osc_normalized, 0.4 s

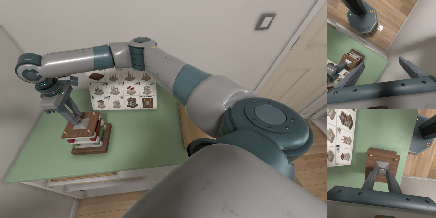R 635 -39 988, 0 -1 -100, -76 65 0, 36. L 562 291 1241, 0 0 -100, 0 100 0, 128. Base. Head -46 50. Camera 110 -54 1485, 44 -46 -77, -72 -70 0

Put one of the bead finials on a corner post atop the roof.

[-0.009, -0.005, 0.094, 0.000, 0.000, 0.000, 0.44, 0.000, 0.000, 0.000, 0.000, 0.000, 0.000, -1.00, 0.000, 0.000, 0.000, 0.000, 0.000]
